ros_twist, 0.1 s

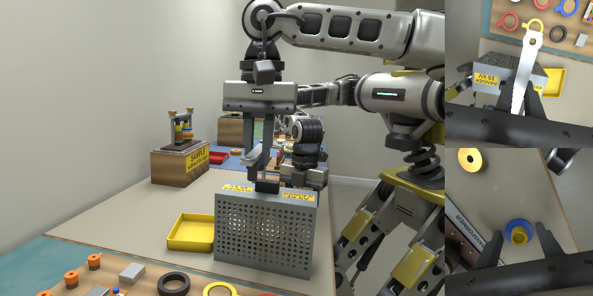R 377 57 12, 0 0 -100, -68 73 0, 55. L 576 256 216, 0 0 -100, 86 -51 0, 17. Base. Camera 739 704 335, -22 -95 -22, -98 22 2

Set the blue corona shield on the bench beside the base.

right_twist: {linear: {x: 0.000, y: 0.000, z: 0.000}, angular: {x: 0.00, y: 0.00, z: 0.00}}
right_gripper: {position: 0.060}
left_twist: {linear: {x: 0.000, y: 0.000, z: 0.000}, angular: {x: 0.00, y: 0.00, z: 0.00}}
left_gripper: {position: 0.000}
cmd_vel: {linear: {x: 0.000, y: 0.000}, angular: {z: 0.00}}
